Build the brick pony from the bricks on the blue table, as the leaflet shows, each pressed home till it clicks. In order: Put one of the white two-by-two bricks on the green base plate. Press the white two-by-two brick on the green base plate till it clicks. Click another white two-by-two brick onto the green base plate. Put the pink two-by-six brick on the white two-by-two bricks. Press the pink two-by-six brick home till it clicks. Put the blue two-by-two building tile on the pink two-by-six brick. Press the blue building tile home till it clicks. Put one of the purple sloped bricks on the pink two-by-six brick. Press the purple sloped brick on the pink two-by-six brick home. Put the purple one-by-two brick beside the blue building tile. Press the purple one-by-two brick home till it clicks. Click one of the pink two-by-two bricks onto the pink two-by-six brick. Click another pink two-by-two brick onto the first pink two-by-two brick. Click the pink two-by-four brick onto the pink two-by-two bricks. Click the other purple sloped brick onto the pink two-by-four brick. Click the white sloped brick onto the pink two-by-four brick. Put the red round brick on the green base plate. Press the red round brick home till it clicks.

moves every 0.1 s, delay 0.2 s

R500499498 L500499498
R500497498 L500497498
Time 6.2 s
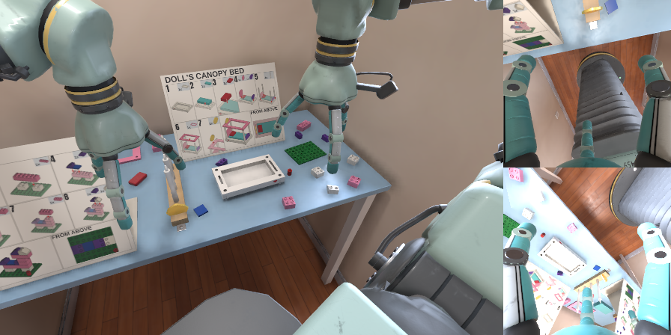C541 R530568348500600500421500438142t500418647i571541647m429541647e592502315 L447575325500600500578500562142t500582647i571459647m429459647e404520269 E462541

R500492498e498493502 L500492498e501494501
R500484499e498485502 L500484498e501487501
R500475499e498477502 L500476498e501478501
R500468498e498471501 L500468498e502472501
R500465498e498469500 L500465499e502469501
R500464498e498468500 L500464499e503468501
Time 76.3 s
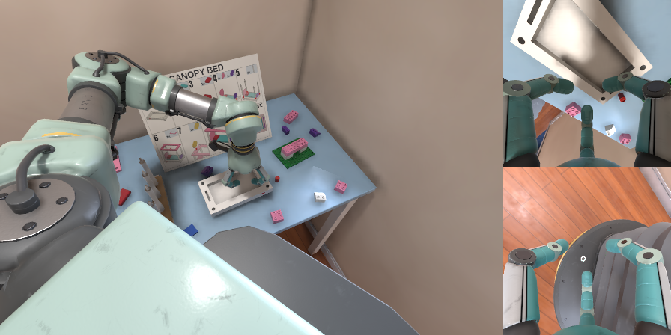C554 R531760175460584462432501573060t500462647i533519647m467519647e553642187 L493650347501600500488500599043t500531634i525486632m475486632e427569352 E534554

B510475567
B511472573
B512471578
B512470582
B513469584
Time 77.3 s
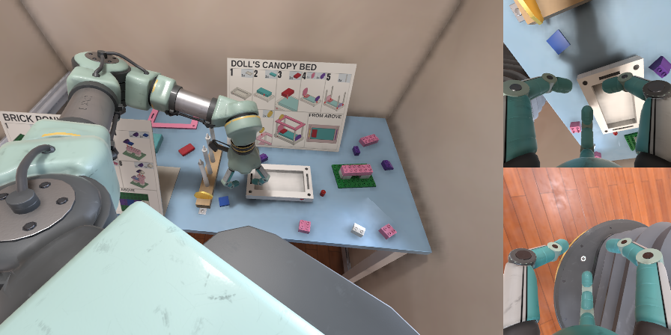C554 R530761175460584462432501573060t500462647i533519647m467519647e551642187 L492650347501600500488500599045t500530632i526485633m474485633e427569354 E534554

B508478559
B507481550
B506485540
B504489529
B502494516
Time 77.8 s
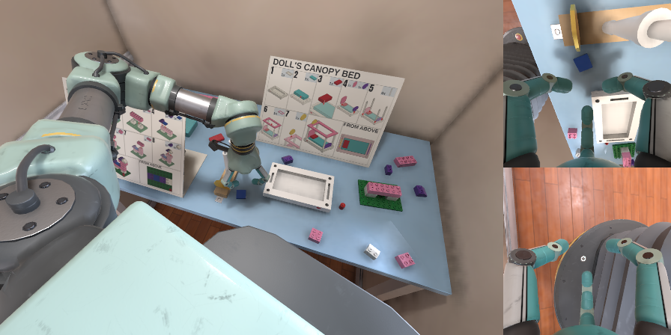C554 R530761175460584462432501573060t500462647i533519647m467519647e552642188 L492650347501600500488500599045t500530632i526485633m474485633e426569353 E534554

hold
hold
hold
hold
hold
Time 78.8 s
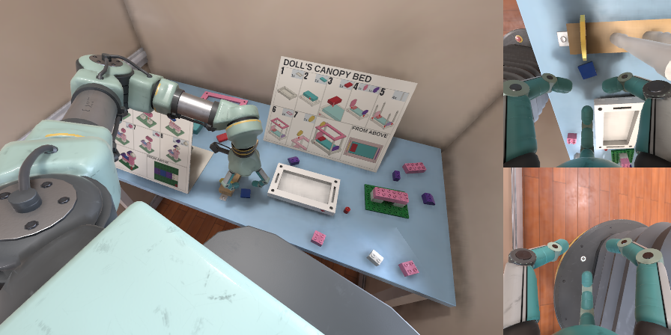C554 R530761175460584462432501573060t500462647i533519647m467519647e554642188 L493654347500600500491500600045t500530632i526485633m474485633e426571351 E534554

hold
hold
hold
L500499499
hold
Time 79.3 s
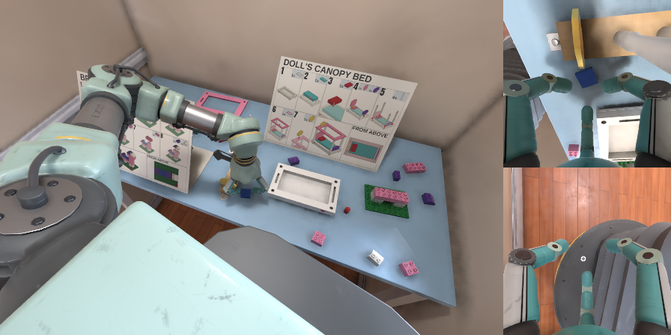C554 R530761175460584462432501573060t500462647i533519647m467519647e554642188 L493662347500600500494500600045t500530632i526485633m474485633e428576351 E534554

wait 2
L499507499
L499515498501500500500
L499522498
L499523498
L499520499
L499515499
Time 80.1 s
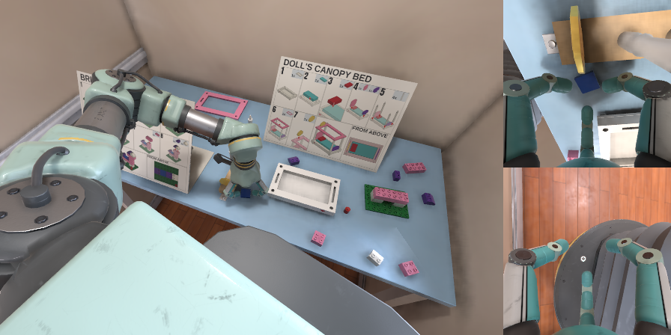C554 R530761175460584462432501573060t500462647i533519647m467519647e554642188 L493666347500600500494500600045t500530632i526485633m474485633e429578350 E534554

L500510499
L500506498
hold
hold
hold
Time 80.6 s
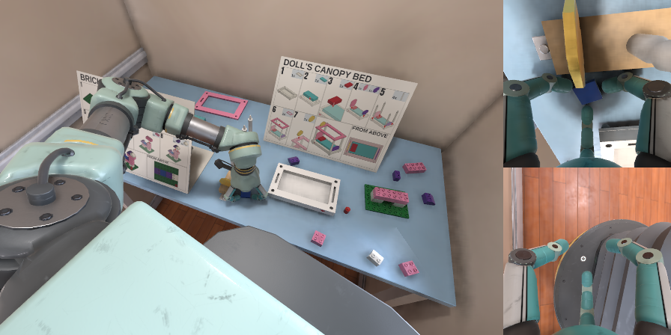C554 R530761175460584462432501573060t500462647i533519647m467519647e554642188 L493672347500600500494500600045t500530632i526485633m474485633e430581349 E534554

Lt500497500i496502500m504502500
hold
Lt500495500i496502500m504502500
Lt500495500i496502500m504502500
L500499500t500499500i499500500m501500500
Li497501499m503501499
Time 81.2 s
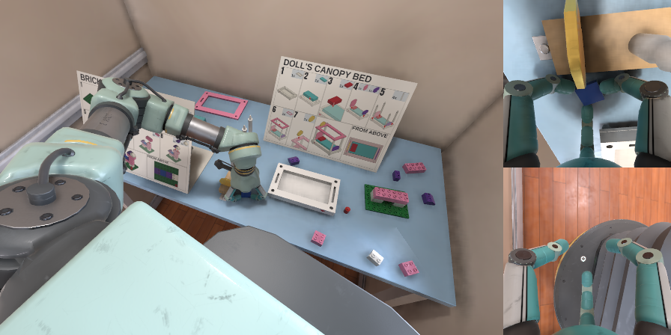C554 R530761175460584462432501573060t500462647i533519647m467519647e554642188 L493672347500600500494500600036t500526632i523487632m477487632e430582349 E534554

Lt500499499i496502498m504502498
hold
Lt500497499i495503498m505503498
L500500499
hold
hold
L500499499
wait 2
L500486499
L500472499500502500500
L500454499500508500500
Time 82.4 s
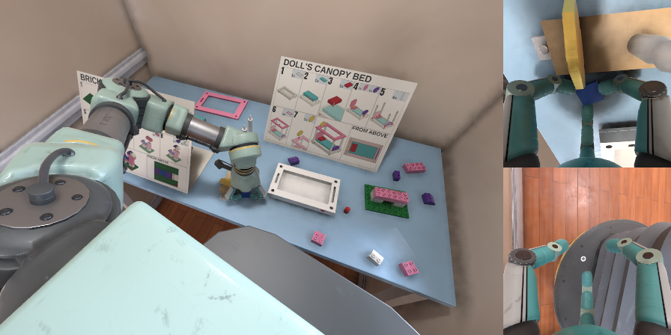C554 R530761175460584462432501573060t500462647i533519647m467519647e554642188 L493672347500600500494500600033t500525632i522488632m478488632e430582349 E534554

L500444498500515500500
L499442498500518500500
L500449498500518500500
L499465499500513500500
L500480499
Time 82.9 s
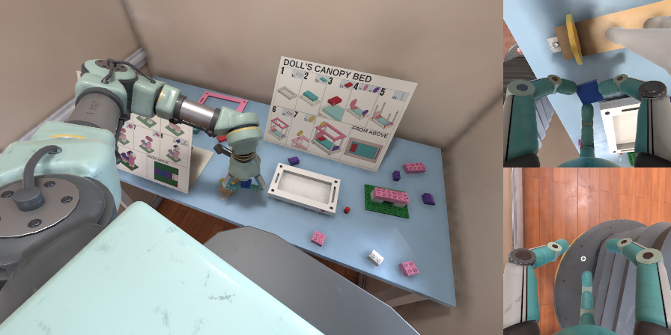C554 R530761175460584462432501573060t500462647i533519647m467519647e554642188 L493655347500600501508499600033t500525632i522488632m479488632e427573351 E534554

hold
hold
hold
hold
B501500497
B503498488
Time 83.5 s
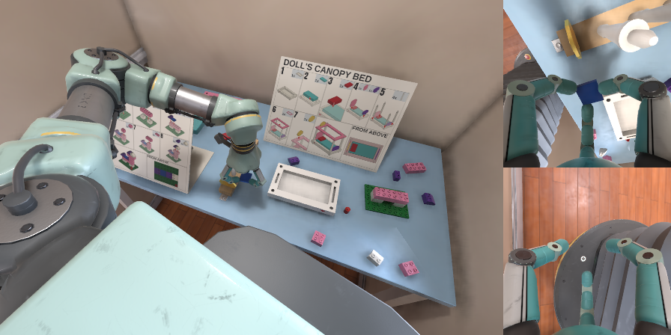C554 R530761175460584462432501573060t500462647i533519647m467519647e554642188 L493648347500600500517499599033t500525632i522488632m479488632e426568352 E534554

B506496475
B510494461
L502499499500500501500 B513492448
L502499499 B516489438
B518488430
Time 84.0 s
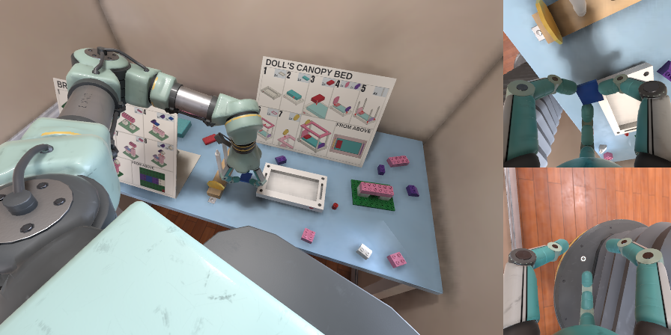C554 R531761176460584462432501573060t500462647i533519647m467519647e555642189 L493648347501600501517499599033t500525632i522488632m479488632e424568350 E534554

B519487424
B520487420
B520487419
B519487421
B518487426
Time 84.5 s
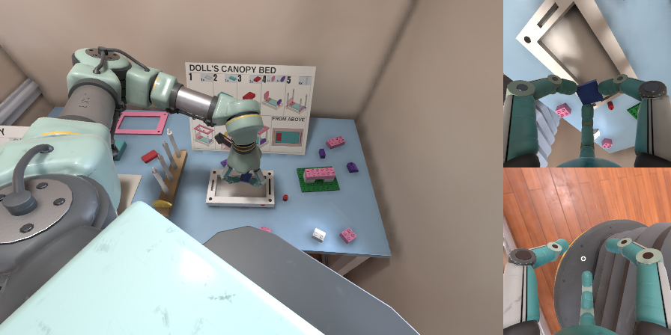C554 R530761175460584462432501573060t500462647i533519647m467519647e554642189 L493648347500600500517500599033t500525632i522488632m479488632e422568349 E534554

B517489433
B515491442
B512492453
B509494466
B505497480
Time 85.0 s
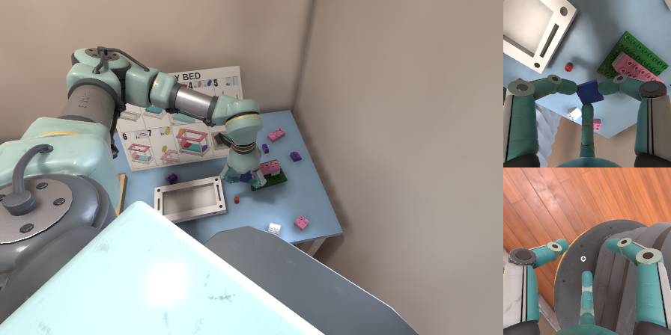C554 R530761175460584462432501573060t500462647i533519647m467519647e553642189 L492648347500600500517500599033t500525632i522488632m479488632e423568350 E534554

hold
hold
hold
hold
hold
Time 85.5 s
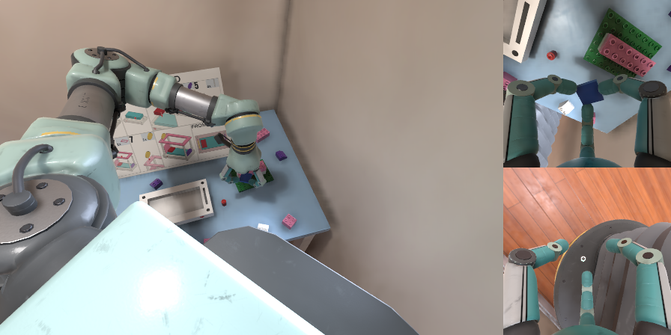C554 R530761175460584462432501573060t500462647i533519647m467519647e554642188 L493648347500600500517500599033t500525632i522488632m479488632e426568352 E534554

hold
hold
hold
L502499508500510500500
L505499518500520500500
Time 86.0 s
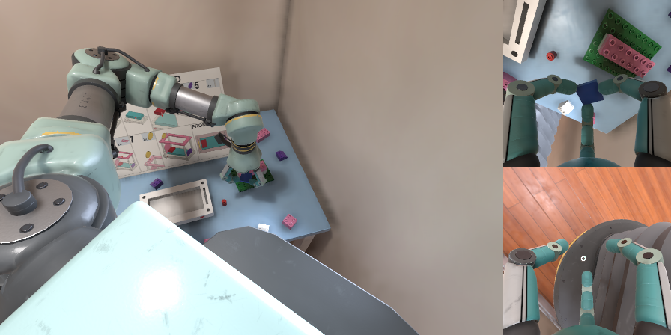C554 R530761175460584462432501573060t500462647i533519647m467519647e554642188 L493649347500600500517500599033t500525632i522488632m479488632e426568352 E534554

L509499528500531500500
L511500534500538500500i495501498
L512502537501543499500
L512505537501544499500
L511510534501543499500
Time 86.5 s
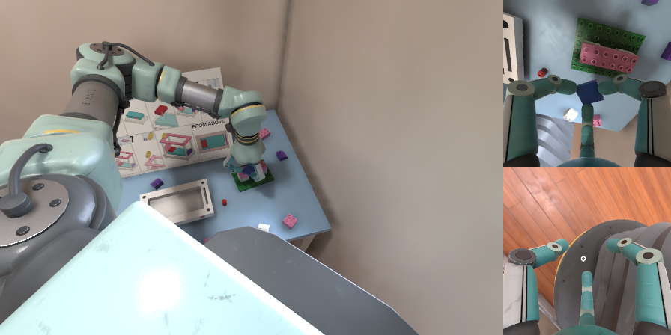C554 R530761175460584462432501573060t500462647i533519647m467519647e554642188 L495649355500600500547500588033t500525632i521488632m479488632e429566353 E534554

L509515528501540500500
L506520519501530500500
L503521510501519500500
L501516503
hold
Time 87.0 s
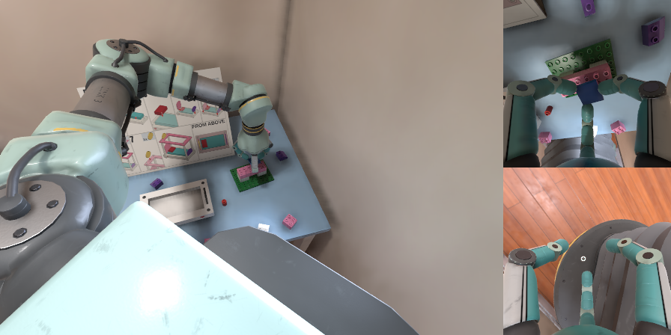C554 R530761175460584462432501573060t500462647i533519647m467519647e554642188 L499654367501600500585499553033t500525632i521488632m479488632e435566354 E534554

Li496501498
L500500499
hold
hold
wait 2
L503501497502500504500
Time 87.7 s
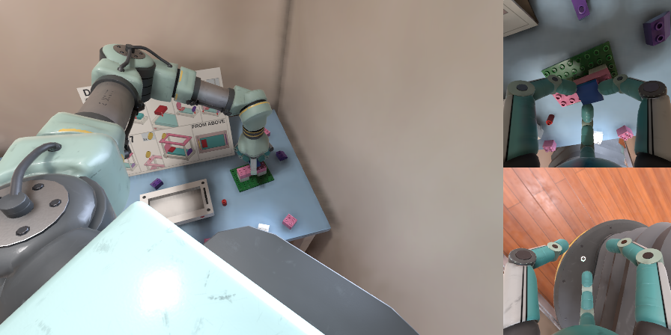C554 R530761175460584462432501573060t500462647i533519647m467519647e554642188 L499658368501600501587499549033t500525632i521488632m479488632e437568354 E534554

L506503496504500508500
L506504496504500509500
L505504497m505501497
hold
L500501499
hold
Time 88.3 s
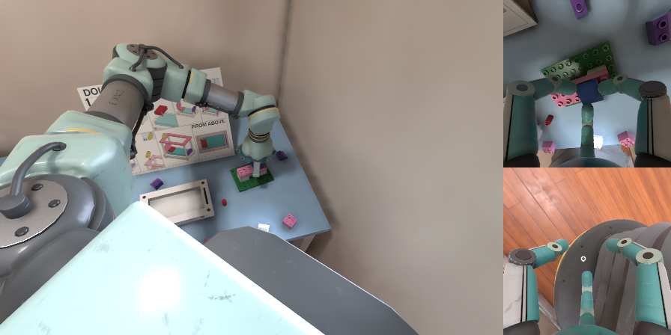C554 R530761175460584462432501573060t500462647i533519647m467519647e553642188 L500659367493600504587504549033t500525632i521488632m479488632e442568355 E534554

hold
hold
Lt500499500m504501499
Li498501499m502501499
Lt500499500i499500500m501500500
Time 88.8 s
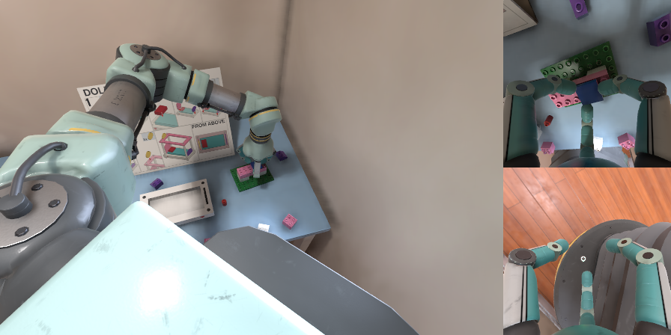C554 R530761175460584462432501573060t500462647i533519647m467519647e554642188 L500660367492600504587504549033t500525632i522488632m479488632e443568356 E534554

Lt500501500i501500500m499500500
Lt500503500i502499500m498499500
Lt500504500i503498500m497498500
Li503498500
hold
Lt500502501
Lt500502501
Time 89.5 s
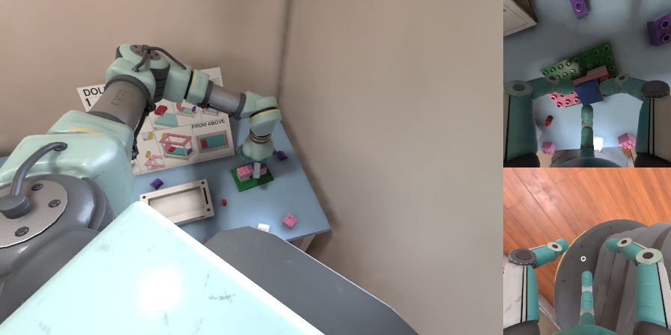C554 R530761175460584462432501573060t500462647i533519647m467519647e554642188 L500660367492600504587504549039t500528631i525486632m476486632e443568356 E534554

Lt500502501
Lt500502501
Lt500502501
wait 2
L500493499
L500488499500501499500t500497501i497502500m503502500
L500487499498507496500t500488501i490506501m510506501
L500490499495514493500t500487500i490506500
L501495499495514493500t500490500i491505500m506503500
Lt500501499i497501498m503501498
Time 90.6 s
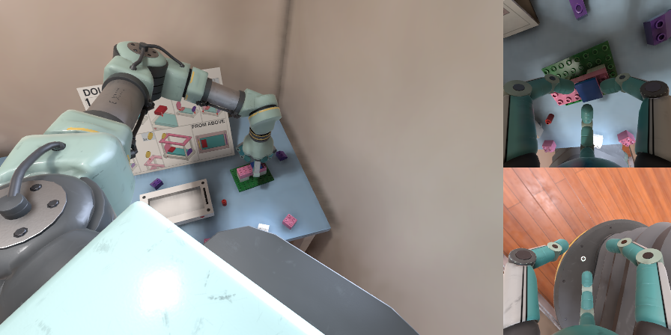C554 R530761175460584462432501573060t500462647i533519647m467519647e554642188 L501658367494600504588504548034t500525633i522487633m479488632e442567355 E534554

L502499499t500502500i497501500m503501500
L502499499t500501500i500499500m500501500
L502500499t500499499i497502499m502502499
Lt500497500i499501500m501501500
Lt500499499i498501499m502501499
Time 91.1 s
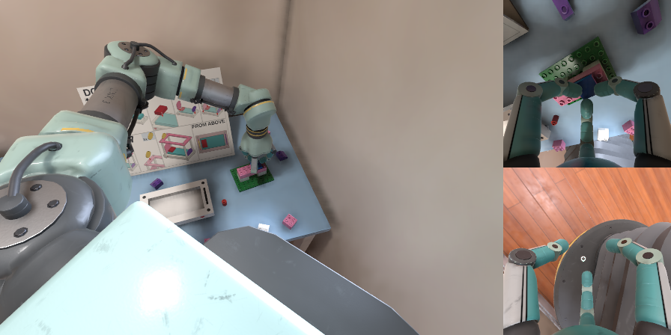C554 R530761175460584462432501573060t500462647i533519647m467519647e554642188 L501657367500600500593500537018t500519633i514492632m486492633e439567355 E534554

Lt500497499i496502498m504502498
L500501499t500499500i500501500m501500500
L500503499t500498500i498502499m502501499
L500504499t500500501i501500501m499500501
L500505499t500499501i502499502m498499502
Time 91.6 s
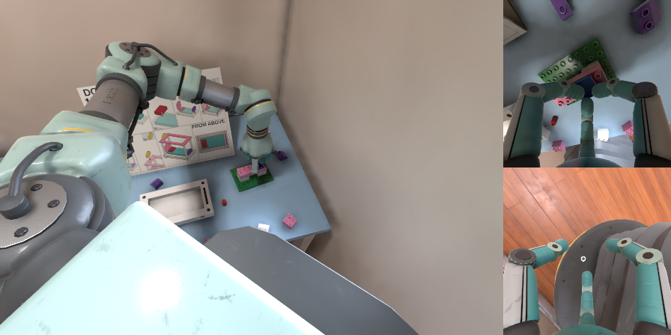C554 R530761175460584462432501573060t500462647i533519647m467519647e554642188 L502657367500600500593500537011t500516631i511494631m489494631e440567355 E534554

L500505499
L500505499m499499501
L499506499i501499501m499499501
L499508499m498499501
L499509499t500501501i502499501
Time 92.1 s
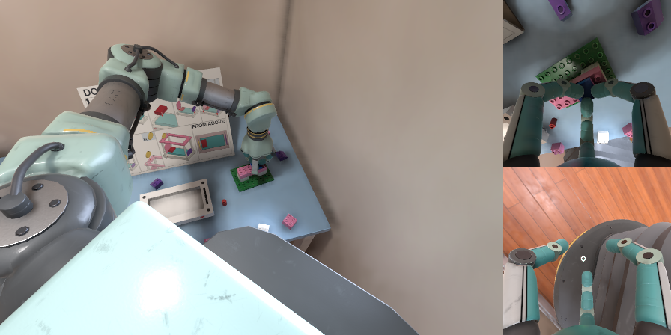C554 R530761175460584462432501573060t500462647i533519647m467519647e554642188 L502659367500600500593500537012t500515632i512493632m488493632e440568355 E534554

L499509499
Li502499502
Lm498500502
Li503500503
Lt500502503m497500503
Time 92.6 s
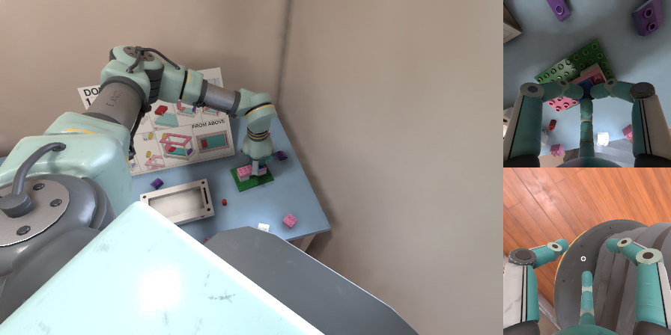C554 R530761176460584462432501573060t500462647i533519647m467519647e554642189 L502660368500600501593499537012t500514631i512492631m488492631e440569356 E534554

hold
Lt500503503m497500504
Li504500504
L498503498m496501504
L498497498t500508503i508498504m492498504
L498490498t500509503i509497504m491498504
L499482499t500508503
L499477498t500503501i506497502m494497502e497484502
L500475498t500498499i499500499m501499499
L499482498t500496498i497501498m504500498
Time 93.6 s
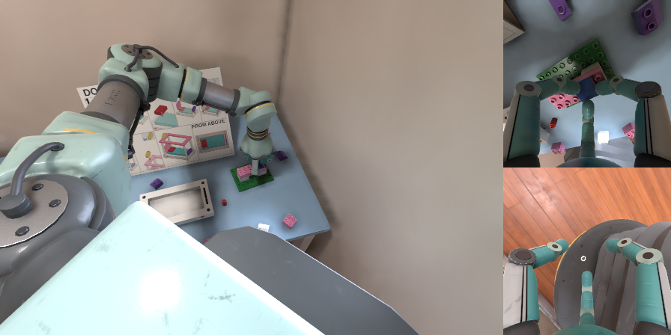C554 R530760175460584462432501573060t500462647i533519647m467519647e554642188 L501658367500600500593500537027t500522635i519490635m481491635e440568355 E534554

Li496501497m504501497
hold
hold
Li499500500
hold
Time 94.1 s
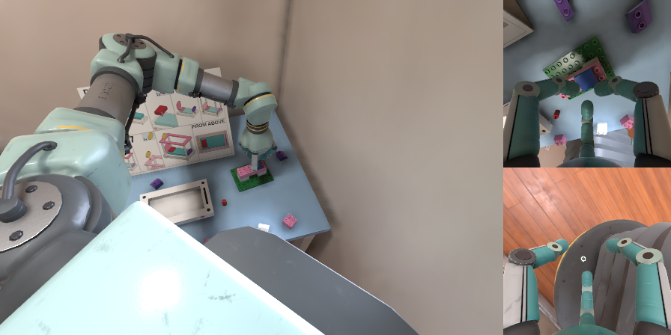C554 R530761175460584462432501573060t500462647i533519647m467519647e554642188 L501652367500600500593500537023t500519633i517490633m483491633e439564356 E534554

hold
hold
L501498499
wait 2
Lt500503502i502499502m498499502
Lt500516511i514492511m487492511
Lt500538516i533481516m467481517
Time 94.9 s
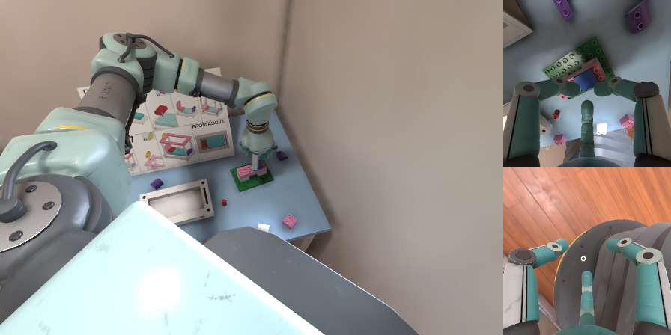C554 R530761175460584462432501573060t500462647i533519647m467519647e554642188 L502652367500600500593500537022t500519633i517490633m483491632e439563356 E534554

Lt500552511i547473511m454473512
Lt500542503i541476503m459476503
Lt500527497
hold
hold
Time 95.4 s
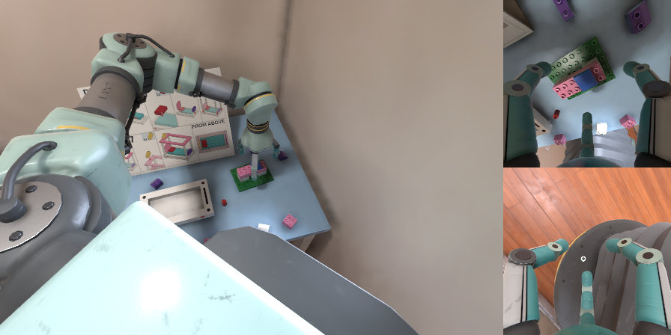C554 R530761175460584462432501573060t500462647i533519647m467519647e554642188 L502652367500600500593500537125t500570649i561465649m439465649e439563356 E534554

hold
L500486499t500488500i493504499m507504499
L500471499t500485501i490506500m510506500
L500451500500499500500t500488500i491505499m509505499
L499437501t500493499i491505499m509505499
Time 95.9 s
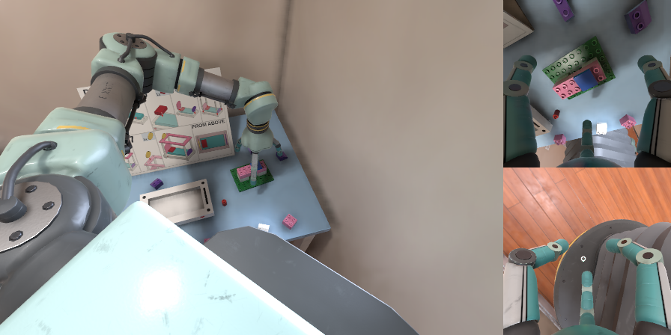C554 R530761175460584462432501573060t500462647i533519647m467519647e554642188 L502652367500600500593500537142t500579647i569460647m431460647e439563356 E534554

L496428507i491506500m510505500
L492426514500499500500t500496500i490506500m510506500
L486432528t500495500i489506500m511506500
L480442540500498500500t500493500i490506500m510506500
L475456553t500492500i490506500m510506500
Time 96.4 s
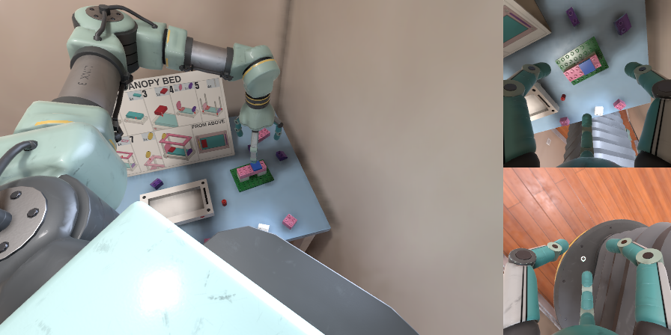C554 R530761175460584462432501573060t500462647i533519647m467519647e554642188 L501629369500600500593500538108t500564646i553470647m447469647e434551355 E534554

L472470561t500492500i490506500m510506500
L470482567500499500500t500492500i490506500m510506500
L473490568500499500500t500492500i490506500m510506500
L488495564t500491500i490506500m510506500
L507497553501498501500t500488500i495502500m504503500
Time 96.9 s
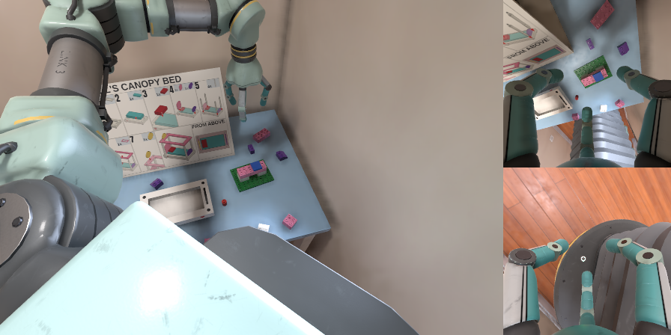C554 R530761175460584462432501573060t500462647i533519647m467519647e554642188 L492613389501600500592499539077t500553646i538478647m462478647e432543354 E534554

L532498526t500488500i496502500m504502500
L551498498t500488500m502501500
L562501474501499500500t500499500i494503499m506503499
L565505462501499500500t500498500i499501500m501501500
L563514459t500498499i497502499m503502499
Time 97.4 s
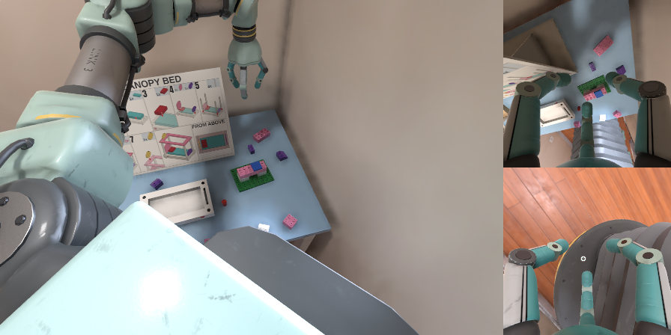C554 R530761175460584462432501573060t500462647i533519647m467519647e554642188 L495612406500600500591500541052t500536647i529483647m471483647e446544356 E534554

L559526460500499500500t500492498i494503498m506503498
L550541466500498500500t500499500i500501500m500499500
L541555472t500500501i503498501m497498501
L527565480
L516571487500499499500
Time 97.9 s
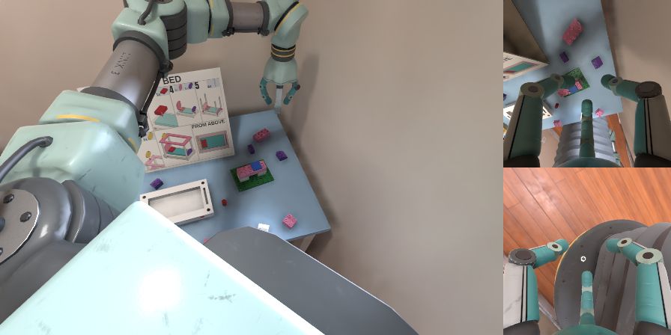C554 R530761175460584462432501573060t500462647i533519647m467519647e553642188 L519619393500600500590500543040t500530645i523486645m477486645e459547358 E534554

L508570493500499499500
L503564496
L501553498
L500541498501499500500
L499525499
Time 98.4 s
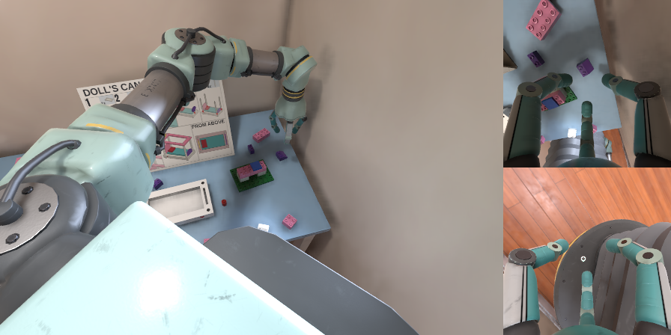C554 R530761175460584462432501573060t500462647i533519647m467519647e553642188 L526645388500600500590500544048t500532647i527484647m473484646e467563356 E534554

hold
L499504499
hold
hold
hold
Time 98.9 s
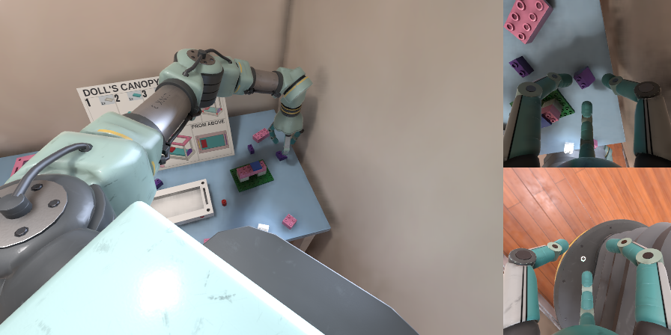C554 R530761175460584462432501573060t500462647i533519647m467519647e553642188 L526656388500600500589500545048t500532647i528484647m473484646e470570355 E534554

L499507497
L499515495499501499500
L498522494
L499524495
L499522497
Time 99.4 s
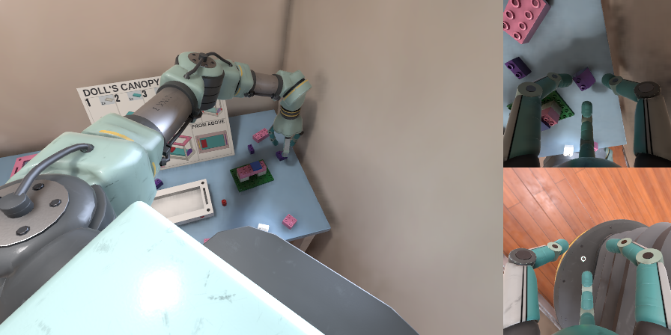C554 R530761175460584462432501573060t500462647i533519647m467519647e553642188 L526659387500600500590500545048t500532647i528484647m473484646e470572354 E534554

L499518498
L499511498
hold
hold
L500499499t500496500i497502500m503502500
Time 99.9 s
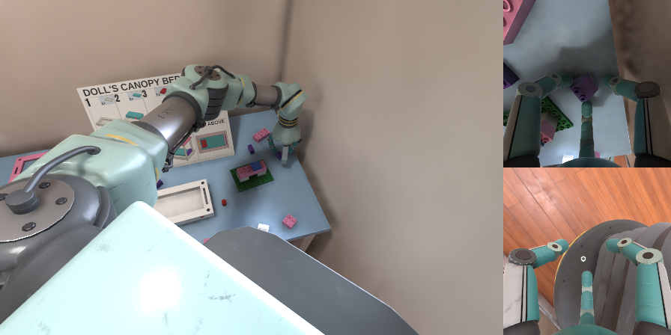C554 R530761175460584462432501573060t500462647i533519647m467519647e553642188 L526667386501600499590500544048t500532647i528484647m473484646e471577353 E534554

Lt500488500i490506500m510506500
Lt500488500i490506500m510506500
Lt500488500i489506500m510506500
Lt500500499i497501498m503501498
Lt500500498i494502496m506502496
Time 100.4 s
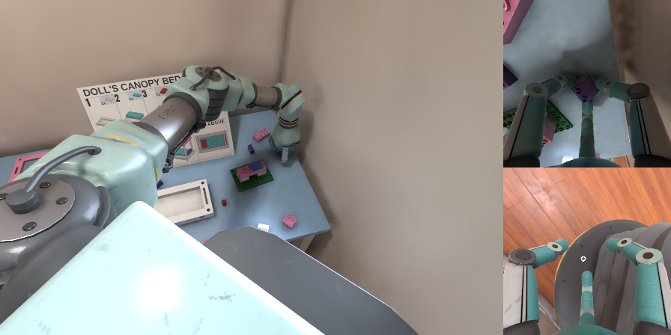C554 R530761175460584462432501573060t500462647i533519647m467519647e553642188 L526667386501600499590500544031t500521647i522488648m478488647e472578352 E534554

hold
hold
Li494501498m506501498
hold
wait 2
L499486499
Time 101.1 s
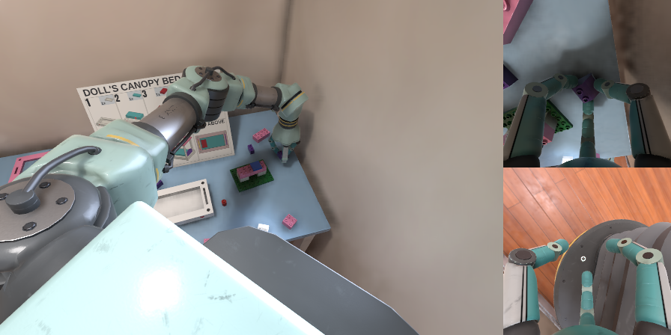C554 R530761175460584462432501573060t500462647i533519647m467519647e553642188 L526667386501600499590500544029t500520645i522490646m478490646e472578352 E534554

L499471499
L495452495500502500500
L489442489500504501500
L475446477500505501500
L463459465499505501500
L456477458499505501500
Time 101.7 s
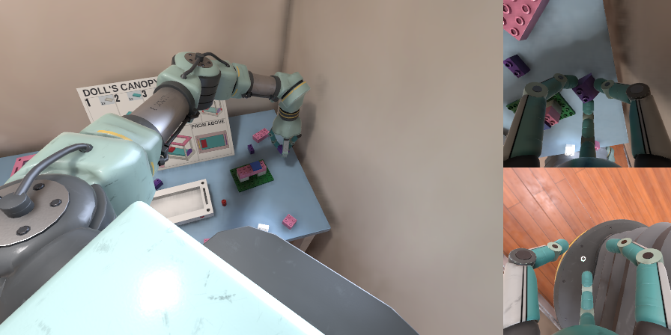C554 R530761175460584462432501573060t500462647i533519647m467519647e553642188 L525656385501600500590499543029t500520645i522490646m478490646e467570355 E534554

L457492458499505500500
L467507468
L480516480
L491515490
hold
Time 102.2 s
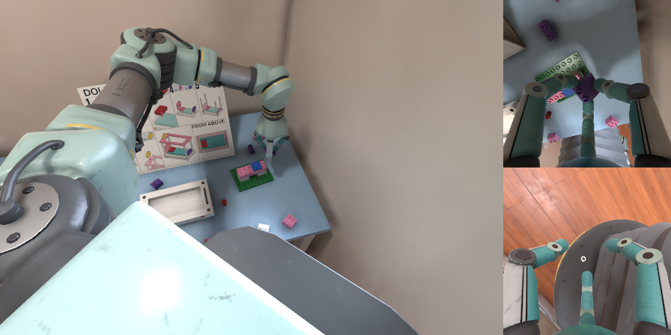C554 R530761175460584462432501573060t500462647i533519647m467519647e554642188 L511647372500600500593500537029t500520645i522490646m478490646e447562357 E534554

hold
hold
hold
L500502499500500501500
L500505499500501502500
L501507499
